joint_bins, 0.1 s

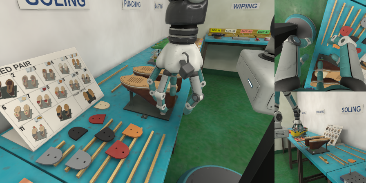R joints -39 5 135 0 40 77, 340 227 1000, 0 0 -100, 79 -62 0, 76, tips 0 -46 147, 44 -14 147, 27 37 147, -27 37 146, -43 -14 146. Torso joints 719. Base. Camera 293 574 1209, 36 -80 -48, -92 -40 -1

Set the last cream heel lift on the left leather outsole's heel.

138 135 120 128 129 125 134 128 128 128 128 128 128 128 128 128 128 128 128 128 128 128 128 128 128 128
